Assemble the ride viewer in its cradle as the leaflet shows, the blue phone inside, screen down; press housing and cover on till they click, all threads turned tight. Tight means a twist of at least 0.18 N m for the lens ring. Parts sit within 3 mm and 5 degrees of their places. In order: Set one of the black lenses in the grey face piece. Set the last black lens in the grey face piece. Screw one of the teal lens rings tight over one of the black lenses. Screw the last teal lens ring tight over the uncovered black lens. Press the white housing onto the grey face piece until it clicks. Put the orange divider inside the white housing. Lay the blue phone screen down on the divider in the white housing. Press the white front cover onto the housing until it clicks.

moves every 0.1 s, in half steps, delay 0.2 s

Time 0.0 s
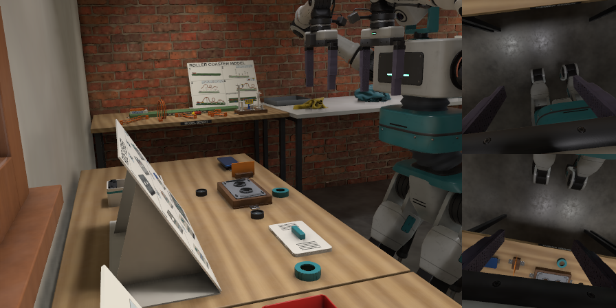C514 R570534601500600500530500405128e570480675 L602535555500600500470500595128e630480486

hold
B504500501
B514500504
B527500508
B539500512
B549501516
B556501518
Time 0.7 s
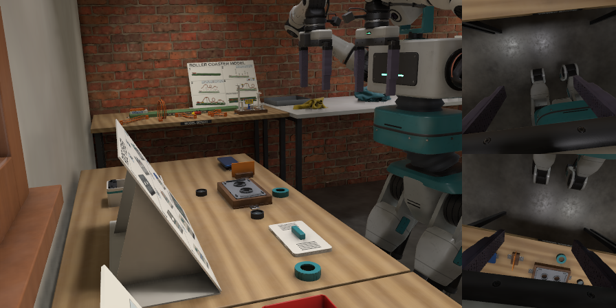C514 R560534596500600500532500405128e558480669 L593535550500600500467500595128e622480482

B560501519
B561501519
B559501518
B554501517
B545501514
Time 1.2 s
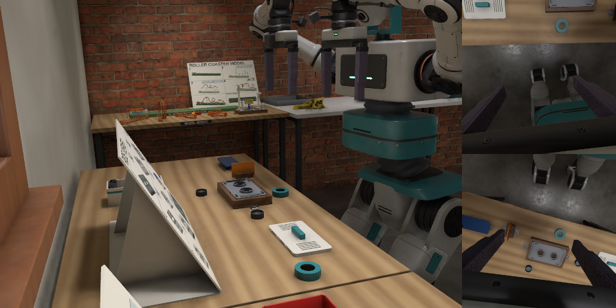C514 R533534579500600500538500408128e530480655 L568535536500600500461500592128e605480471

B534501511
B522500507
B509500503
hold
hold
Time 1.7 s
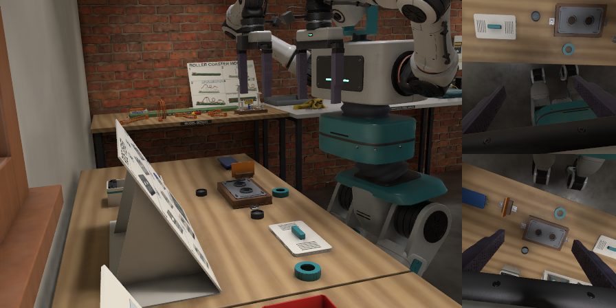C514 R515534567501600500542500409128e506480640 L552535525500600500457500591128e590480461

hold
hold
hold
hold
L494516475500488500460
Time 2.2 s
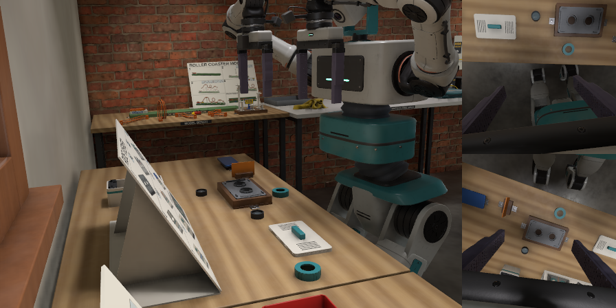C514 R515534567500600500542500409128e506480640 L553535526500600500458500591128e590480461

R499504496500500500460 L487532448500474500460
R499526473500500500460 L484542431500468500460
R497550449500500500460 L483544426500466500500
R497564435 L481544425500464500465
R496570428 L481544428499464501500e534530474
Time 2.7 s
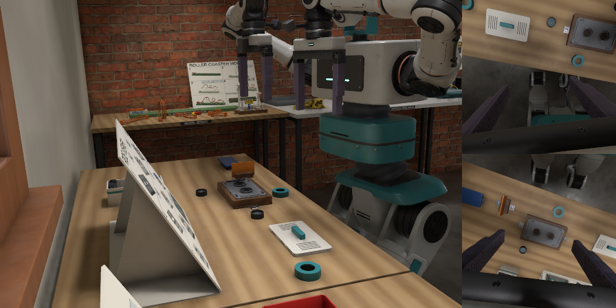C514 R515538563500600500542500409128e505481638 L550542514500600501441500581103e594485456

R496572428499500501460 L481544428499464501500e532526479
R496572428499500501475 L481544428500464500500e531528480
R496572428 L483544426500466500500
R496572428e500530432 L483546426497466500500
R496572428e504532431 L481546428497464500500
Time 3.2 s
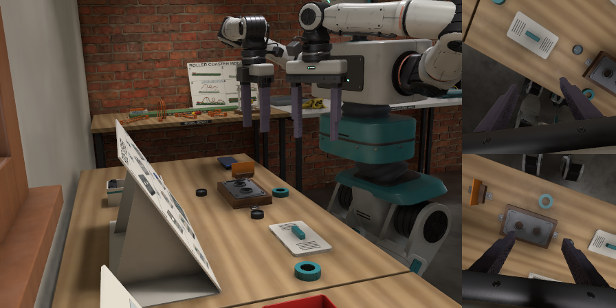C514 R514559542500600501542501409088e501489615 L544556492500600501415500553078e605496447

R496574428e507538431 L483544429499464501500
R494576429 L483546426499464501500
R496576431 L481546428499464501500
R496576434 L483546429500466500500
R496576436 L483546429500466500500
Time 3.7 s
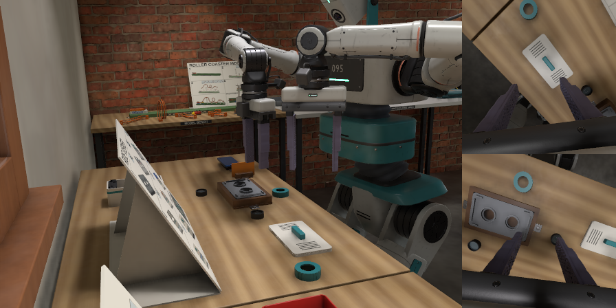C514 R512578524500600501542501409064e503497599 L540567474500600500403500524078e608502445

R497570446 L483548429499464501500
R497558460 L481548428499464501500
R497534480 L483548429499466501500
L481548431499466501500e489512500
L483550432499464501500
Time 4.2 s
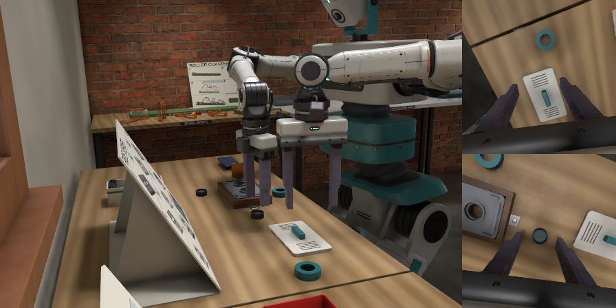C514 R512596510500600501543501409064e508511583 L534581454500600501400500490078e609508443

R500500500 L484550434499466501500
L489550446499470499500
L489544460499474499500
L493526479499486501500
hold
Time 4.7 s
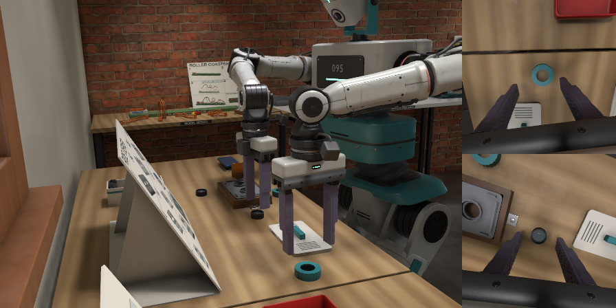C514 R511597510500600500542500409064e508512583 L530594437501600501408501460078e604513443

L500498500499500501500
L500498500
R500502500500500500488 L500500500
R499514499
R499528499
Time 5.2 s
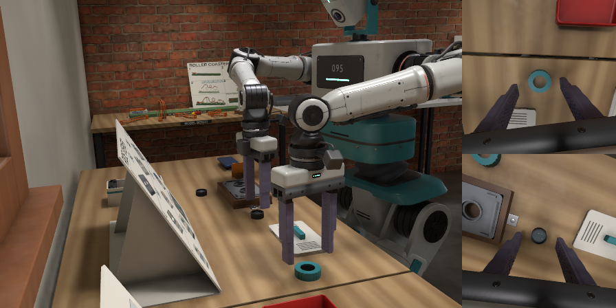C514 R511597510500600500542500409064e508512583 L530596435500600500410500456078e603514444

R500532500
R500524500
R500516500
R500508500
hold
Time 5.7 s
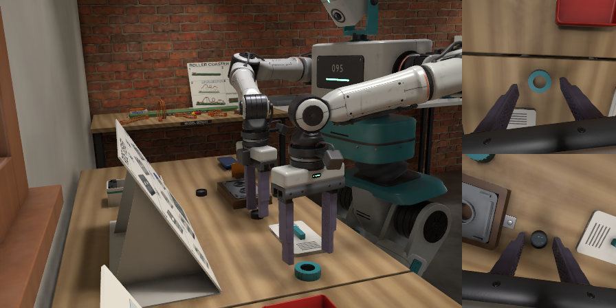C514 R511603510500600500542500409052e508516582 L530596435500600500410500456078e603514444

hold
R500500500500500500477
hold
hold
hold
hold
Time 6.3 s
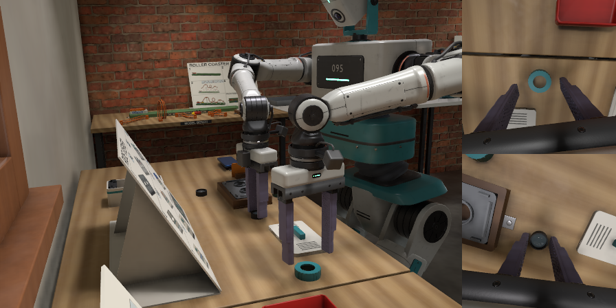C514 R511604510500600500542500409033e508516582 L530596435500600500410500456078e603514444

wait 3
R497466514
R494432531
R489434559e469446562
R485454589e462452584
R482474603e462466595
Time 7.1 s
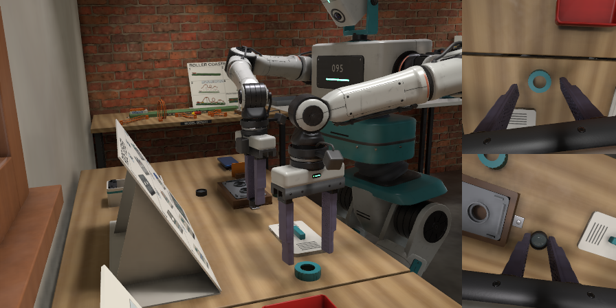C514 R510595514499600499543500410032e506511586 L530596435500600500410500456078e603514444

R482494603e468480595
R485516589
R489528568
R496522538
hold
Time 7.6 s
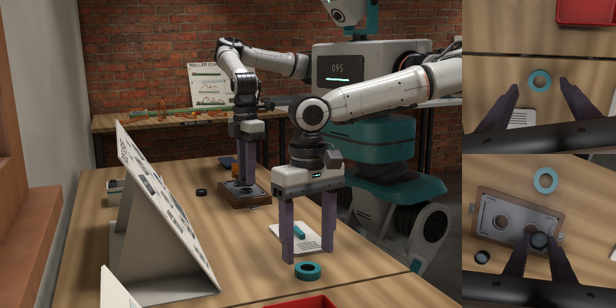C514 R506592540500600499543500409032e497503610 L530596435500600500410500456078e603514444

hold
hold
R499504499
R499510499
R499514499
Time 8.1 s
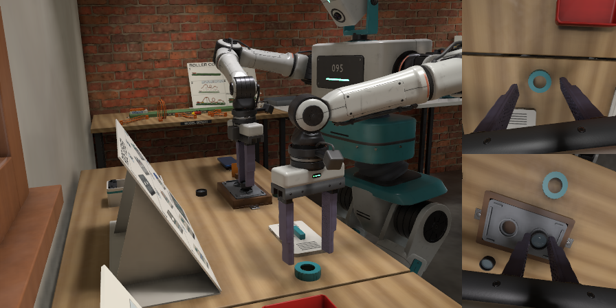C514 R506594543500600500542500409032e496504614 L530596435500600500410500456078e603514444

R500514500
R500510500
R500506500500500500513
R500504500
hold
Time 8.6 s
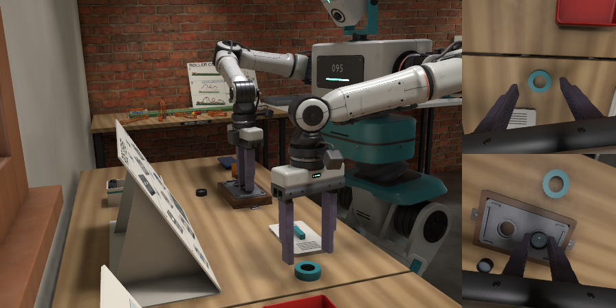C514 R506597543500600500542500409032e496506613 L530596435500600500410500456078e603514444

hold
hold
hold
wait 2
R499484501
R494468503500500500518
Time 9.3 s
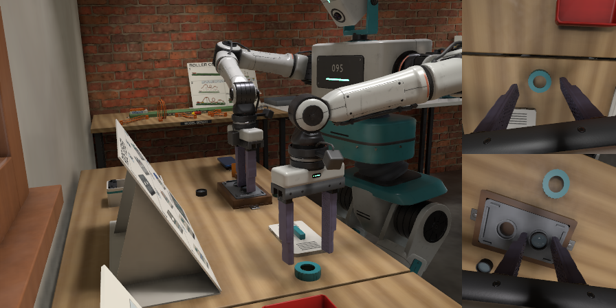C514 R506597543500600500542500409045e496506613 L530596435500600500410500456078e603514444

R469464514
R439468527
R419482536
R412500540
R411514541e496510535
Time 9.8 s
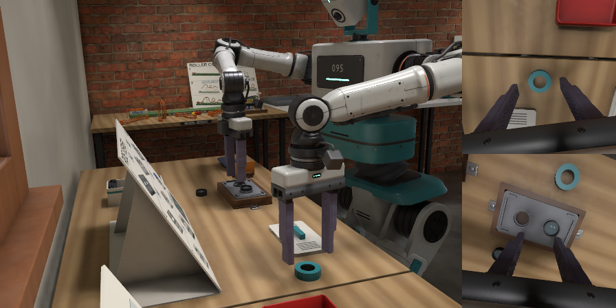C514 R497590547500600500542500409063e496503619 L530596435500600500410500456078e603514444

R414522541
R429530531
R451536524
R475524511
R492508503
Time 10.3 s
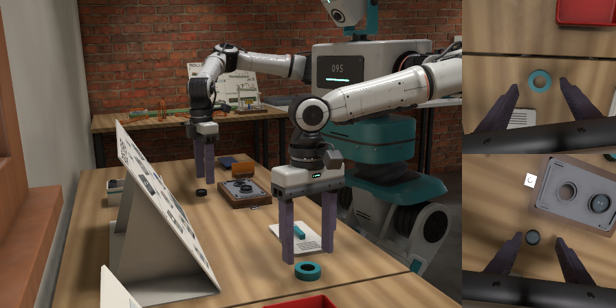C514 R474596558501600500543500409063e494509628 L530596435500600500410500456078e603514444

hold
hold
hold
R499512499500500500488
R497526500
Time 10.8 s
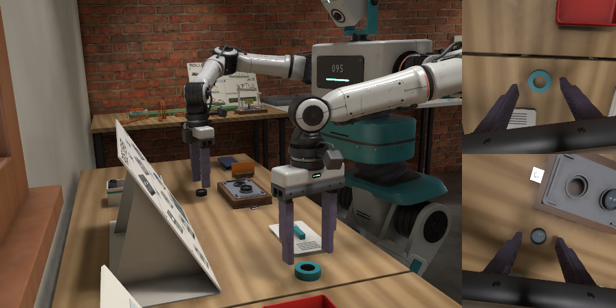C514 R473597559500600500543500409063e494510628 L530596435500600500410500456078e603514444

R499528501
R500522500
R500514500
R500508500
hold
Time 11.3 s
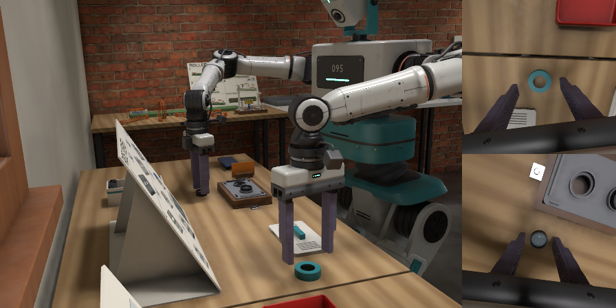C514 R473603559500600500543500410051e494512627 L530596435500600500410500456078e603514444

hold
R500500500500500500478
hold
hold
hold
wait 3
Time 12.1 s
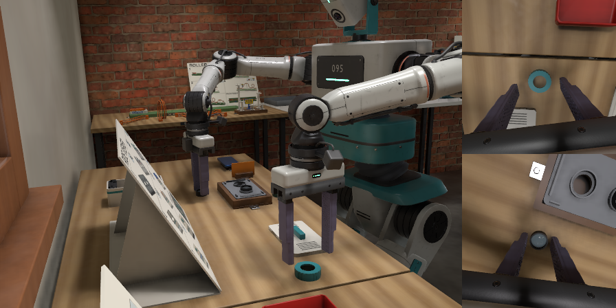C514 R473604559500600500543500409033e494513627 L530596435500600500410500456078e603514444

hold
R508468500
R524440501
R551438500
R576454500e507462516
R591472500e507466510
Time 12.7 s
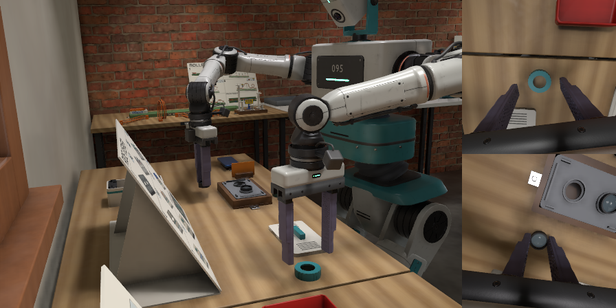C514 R476596559500600500542500409032e494510629 L530596435500600500410500456078e603514444

R592490501
R579510500
R559522500
R533518501
hold
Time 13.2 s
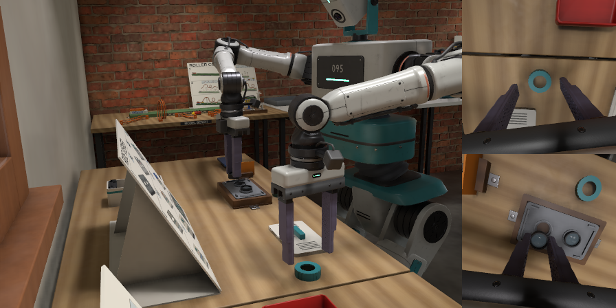C514 R499592558499600500543500409032e495503630 L530596435500600500410500456078e603515444

hold
hold
R499506499
R499512499
R500514500
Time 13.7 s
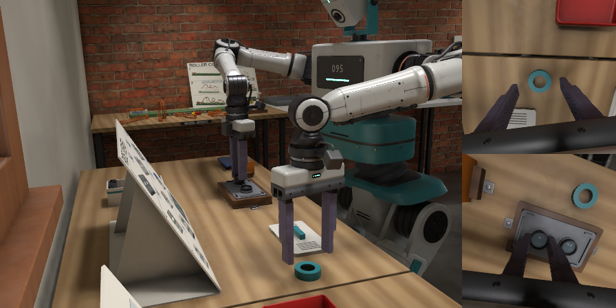C514 R501594558500600500542500409032e495504630 L530596435500600500410500456078e603514444

R500512500
R500510500
R500508500500500500514
hold
hold
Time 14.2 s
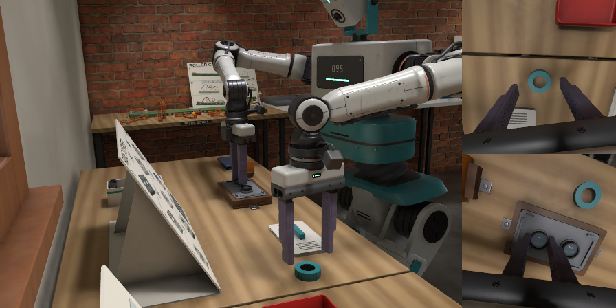C514 R501597558500600500542500409032e495505629 L530596435500600500410500456078e603515444

hold
hold
hold
R500484500
R504470499500500500532
R527466493
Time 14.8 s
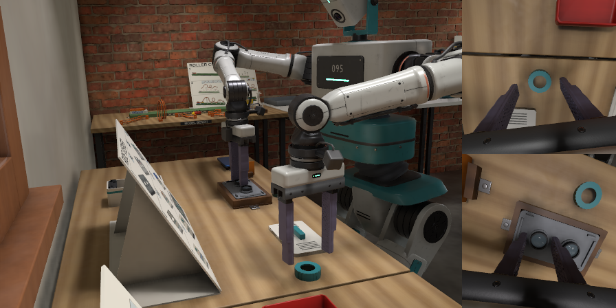C514 R502597558500600500542500409046e495506629 L530596435500600500410500456078e603515444

R555472487
R574486483e506478469
R579500480e506484458
R581510479e506492452
R579520480
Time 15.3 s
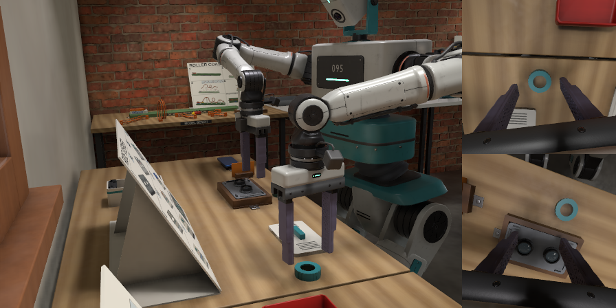C514 R514590555500600500542500409078e496501626 L530596435500600500410500456078e603514444

R564526484
R544528490
R521520496
hold
R500500500
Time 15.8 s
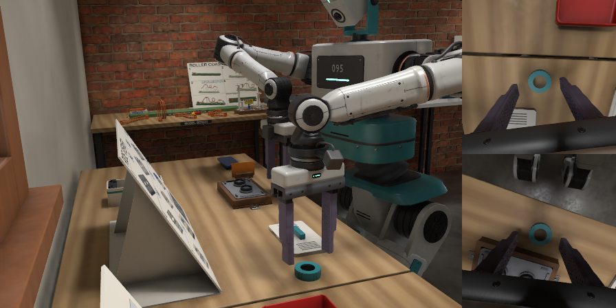C514 R531596551500600500542500409078e497501612 L530596435500600500410500456078e603514444

hold
R500502500500500500488
R499516499
R499530499
R500530500
R501524499
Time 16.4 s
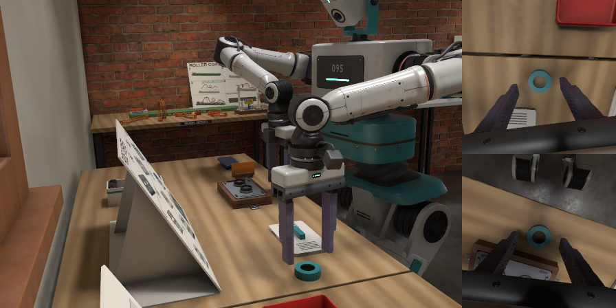C514 R531600550500600500542500409068e497504611 L530596435500600500410500456078e603514444

R500516500
R500510500
hold
hold
R500500500499500501476
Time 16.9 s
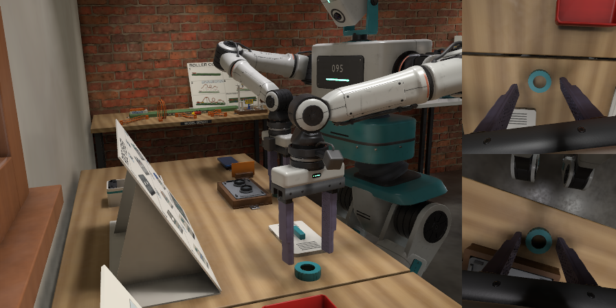C514 R531604550500600500542500409066e497506610 L530596435500600500410500456078e603514444

hold
hold
hold
hold
hold
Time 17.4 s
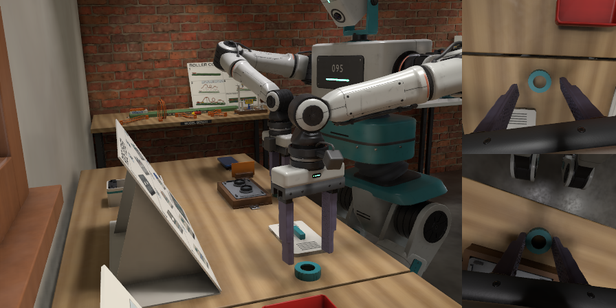C514 R531604550500600500542500409046e497506610 L530596435500600500410500456078e603514444

hold
R500500500500500500495
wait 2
R493472501500492500500 L500500500500490500500
R484446504500482500500 L500502500500480500500
R465442510501476499500 L500502500500480500500
R446452514501470499500 L500502500500476500500
R434464516500468500500 L500502500500446500500
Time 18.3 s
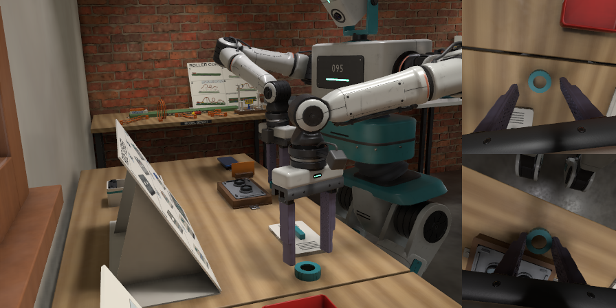C514 R529597551500600499551500414046e497503613 L530597435500600500414500448078e603514444

R428478519500468500500 L500500500500416500500e499492501
R425488519501468501500e497500542 L500500500500404500500
R425498519501470501500e497504534 L500498500500400500500
R439510516501474501500e496512527 L500500500500398500500
R456522513500478500500e497512514 L500500500500398500500
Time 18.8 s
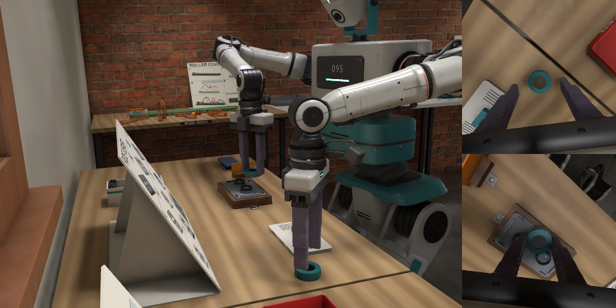C514 R509589556500600500574500432046e496501626 L529597435500600500465500406078e603514444

R476516504499486501500e499508507 L500500500500400500500
R492504500 L500500500500400500500
R500500500 L500500500500400500500
L500500500500406500500
L500500500500442500500
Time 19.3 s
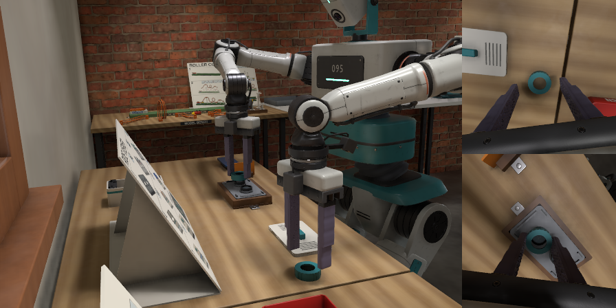C514 R501592558500600499582500443046e495504630 L530597435500600500557500418078e602513444

L500500500500480500500
hold
hold
R500510500
R500518500
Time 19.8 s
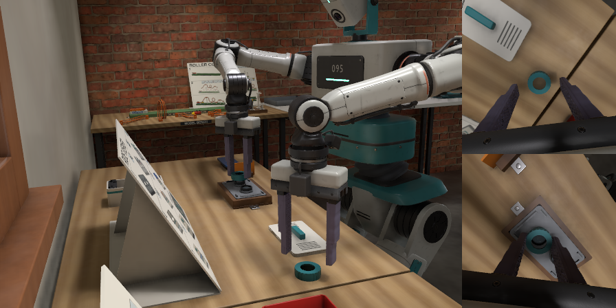C514 R501592558500600499582500443046e495504631 L529597435500600500582500443078e602512444

R500520500
R500518500
R500514500
R500508500500508500500
R500508500500544500500
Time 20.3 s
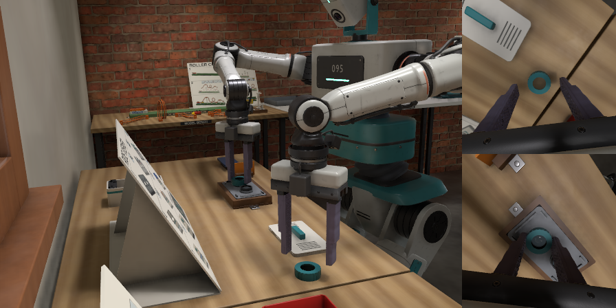C514 R502597558500600500582500443046e495506630 L529597435500600500582500443078e602512444

R500508500500584500500
R500508500500602500500e501494496
R500508500500606500500e501492493
R500508500500606500500e501492496
R500508500499606499500e501494496
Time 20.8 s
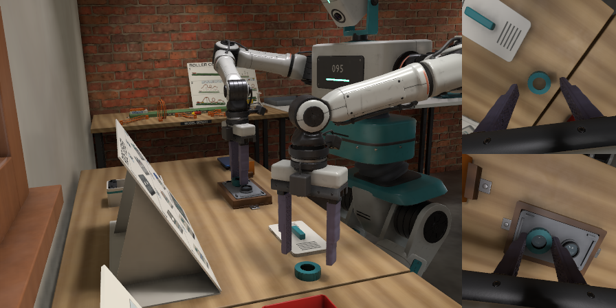C514 R502597558500600500524500403046e495505629 L530597435500600500582500443078e602512444

R500506500499606499500e501496496
R500506500500606500500
R500506500500606500500
R500506500499606499500e503492494
R500506500499606499500
